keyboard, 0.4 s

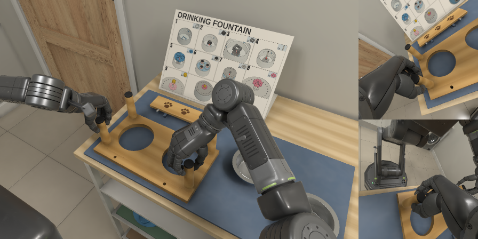R 12 575 391, 0 100 0, -95 0 -32, 19, tips 16 30 124, 21 65 125, 4 64 124, -13 62 122, -28 64 110. L -244 574 546, 1 100 0, -46 0 -89, 22, tips 15 -27 124, 21 -65 126, 4 -64 125, -12 -64 122, -28 -67 109. Base. Camera 681, -2 71 70, 100 2 0

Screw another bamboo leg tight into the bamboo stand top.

R> s1 e42 x16 thumb -1 -1 0 index 0 -2 -1 L> e42 x19 thumb 2 -22 -9 index -1 11 -4 middle 0 5 -2 ring 0 2 0 little 0 5 0
